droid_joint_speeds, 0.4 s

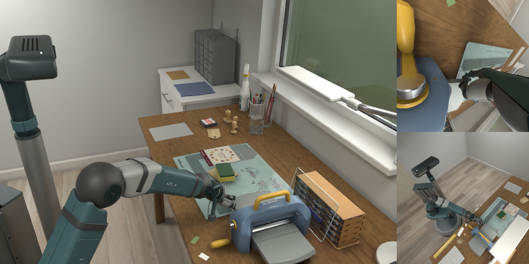R joints -74 29 97 4 -107, 278 645 84, 75 54 -38, -65 51 -56, 0, tips 33 78 95, 30 112 121, 5 40 64. Torso joints 415. Camera 559 -225 851, -40 78 -47, 89 45 -1

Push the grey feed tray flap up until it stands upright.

[0.06, -0.04, -0.43, 0.78, 0.22, 1.00, 0.000, 0.000, 0.000, -0.002, -0.003, 0.000, 0.000, 0.000, 0.000, 0.000]
